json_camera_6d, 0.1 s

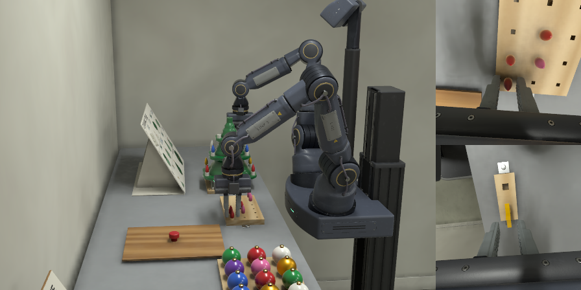R 92 -14 2242, 0 97 25, -100 2 -6, 26. L 45 213 1692, 0 97 26, 100 -3 9, 24. Base. Camera 1524, 0 -97 -26
{"right": {"position": [0.092, -0.014, 2.242], "rotation": [0.067, 0.250, -0.966, -0.998, 0.016, -0.065], "gripper": 0.026}, "left": {"position": [0.045, 0.213, 1.692], "rotation": [-0.094, -0.256, 0.962, 0.996, -0.026, 0.090], "gripper": 0.024}, "base": [0.000, 0.000, 0.000]}

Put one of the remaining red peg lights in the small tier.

{"right": {"position": [0.093, -0.013, 2.245], "rotation": [0.092, 0.258, -0.962, -0.996, 0.028, -0.087], "gripper": 0.026}, "left": {"position": [0.045, 0.213, 1.692], "rotation": [-0.094, -0.257, 0.962, 0.996, -0.026, 0.090], "gripper": 0.024}, "base": [0.000, 0.000, 0.000]}
